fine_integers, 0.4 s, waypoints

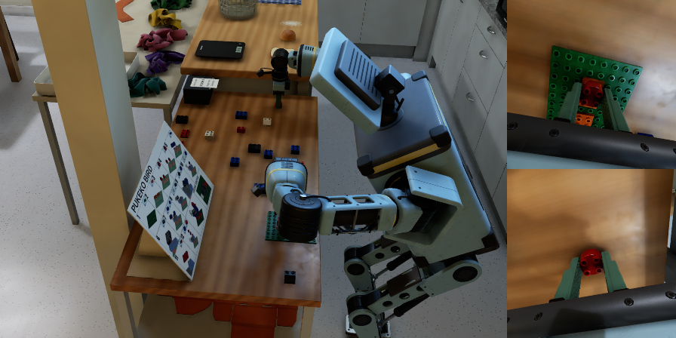R 458 -636 18, -1 -1 -100, 0 -100 1, 30. L 415 94 30, 0 0 -100, 0 -100 0, 30. Base. Camera 422 1263 1164, 6 -78 -62, -100 -8 1
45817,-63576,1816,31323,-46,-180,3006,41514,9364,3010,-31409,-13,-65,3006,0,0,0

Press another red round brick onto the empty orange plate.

45791,-63535,1891,31432,-45,-19,33,41509,9353,3011,-31421,-24,-7,4906,46,68,-7
